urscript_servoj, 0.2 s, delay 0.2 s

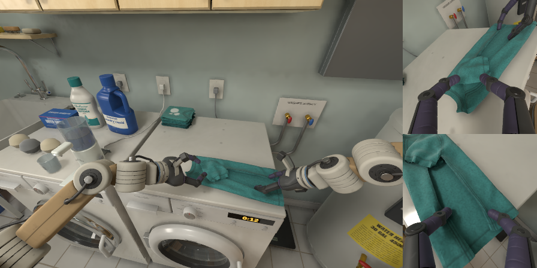R joints 106 56 -126 117 -27 -18 -164, 467 -251 18, 52 35 -78, 56 -83 0, 64, tips 0 -40 146, 0 40 147. L joints 45 18 -43 101 -49 -34 128, 493 -20 74, 50 -72 -48, -86 -38 -34, 34, tips 0 25 146, 0 -25 147. Torso joints 456. Base. Head -3 36. Camera 113 -6 491, 81 -4 -58, -5 -100 0
servoj([1.8489, 0.9789, -2.2070, 2.0473, -0.4788, -0.3167, -2.8561]) # right
rq_move(126) # right
set_thumb([0.000, -0.040, 0.146]) # right
set_index([0.000, 0.040, 0.147]) # right
servoj([0.7814, 0.3136, -0.7516, 1.7615, -0.8530, -0.5887, 2.2405]) # left
rq_move(186) # left
set_thumb([0.000, 0.025, 0.146]) # left
set_index([0.000, -0.025, 0.147]) # left
set_torso([0.456])
set_base([0.000, 0.000, 0.0000])
set_head([-0.0500, 0.6206])

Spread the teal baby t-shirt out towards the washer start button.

servoj([1.8571, 1.0450, -2.2171, 2.0505, -0.4773, -0.2841, -2.9118]) # right
rq_move(124) # right
set_thumb([0.000, -0.041, 0.146]) # right
set_index([0.000, 0.041, 0.147]) # right
set_index([0.000, -0.024, 0.147]) # left
set_base([0.000, 0.000, 0.0001])
